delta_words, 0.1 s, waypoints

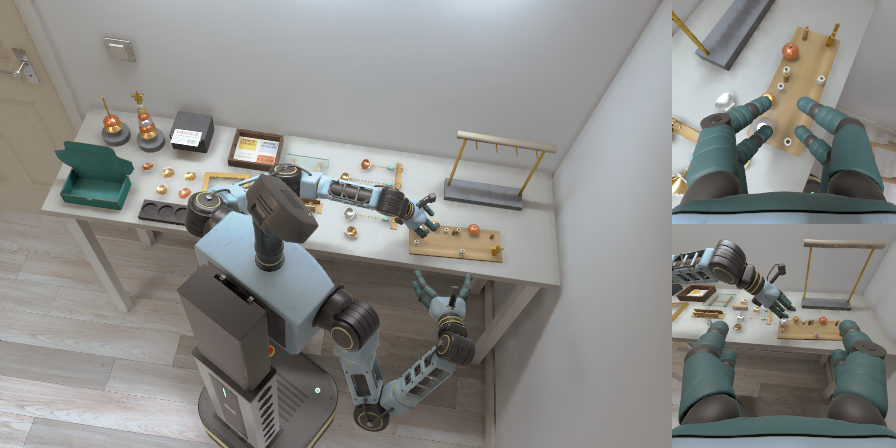R 355 1335 678, 2 34 94, 100 0 -3, 112, tips 19 -66 131, 19 66 131, -19 66 131, -19 -66 131. L 374 1488 954, 64 74 21, 30 0 -95, 26, tips 19 21 131, 19 -21 131, -19 -21 131, -19 20 131. Base. Camera 1608, 5 85 53, 100 -6 0

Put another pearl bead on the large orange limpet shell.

R right 0 tipaway 0i500500500m500500500 L left 10 down 41 near 10 cw 1 close 1t500500501i500500500m500500500r500500500 B500500500
